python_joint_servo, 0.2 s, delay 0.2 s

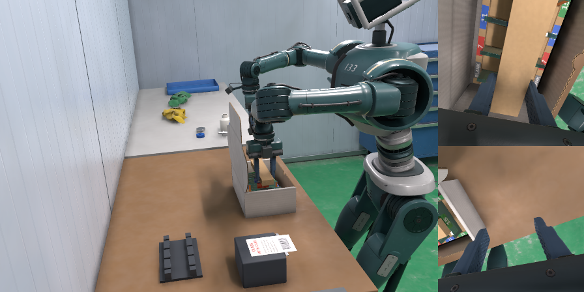R joints 93 68 -95 116 91 -87 48, 401 -296 198, 0 1 -100, 0 -100 -1, 64. L joints 93 12 -111 104 88 -70 12, 370 -4 107, 0 0 -100, -98 -18 0, 40. Torso joints 437. Base. Camera 431 1281 687, 6 -94 -34, -100 -4 -6
right.servo_j([1.629, 1.184, -1.659, 2.025, 1.581, -1.518, 0.840])
right.gripper.move(0.064)
left.servo_j([1.623, 0.215, -1.936, 1.812, 1.536, -1.215, 0.206])
left.gripper.move(0.040)
torso.move(0.437)
base.move(0.000, 0.000, 0.000)

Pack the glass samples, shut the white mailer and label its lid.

left.servo_j([1.558, 0.199, -1.976, 1.767, 1.474, -1.175, 0.194])
left.gripper.move(0.037)
